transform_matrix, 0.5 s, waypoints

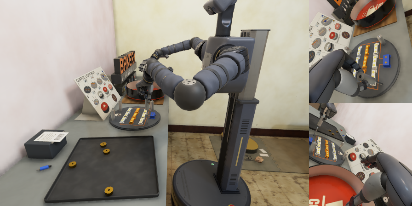R 451 -422 208, 25 36 -90, 52 73 44, 96, tips 15 -12 123, 21 106 124, 4 106 125, -13 107 122, -28 104 102. L 437 66 165, 1 -1 -100, -42 91 -1, 9, tips 15 -29 124, 16 -61 125, 6 -45 63, -10 -43 56, -22 -42 51. Base. Camera 404 964 504, -1 -93 -37, -100 1 0
right matrix: -0.817 0.518 0.254 0.451 0.577 0.732 0.361 -0.422 0.001 0.442 -0.897 0.208; gripper: 0.096; thumb: 0.015 -0.012 0.123; index: 0.021 0.106 0.124; middle: 0.004 0.106 0.125; ring: -0.013 0.107 0.122; little: -0.028 0.104 0.102
left matrix: -0.906 -0.424 0.007 0.437 -0.424 0.906 -0.012 0.066 -0.001 -0.014 -1.000 0.165; gripper: 0.009; thumb: 0.015 -0.029 0.124; index: 0.016 -0.061 0.125; middle: 0.006 -0.045 0.063; ring: -0.010 -0.043 0.056; little: -0.022 -0.042 0.051
base: 0.000 0.000 0.000

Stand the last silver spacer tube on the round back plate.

right matrix: -0.817 0.518 0.255 0.450 0.577 0.732 0.361 -0.420 0.000 0.442 -0.897 0.209
left matrix: -0.906 -0.423 0.016 0.436 -0.424 0.906 -0.012 0.065 -0.009 -0.018 -1.000 0.127; gripper: 0.000; thumb: 0.016 -0.041 0.121; index: 0.017 -0.050 0.122; ring: -0.011 -0.043 0.055; little: -0.021 -0.041 0.051
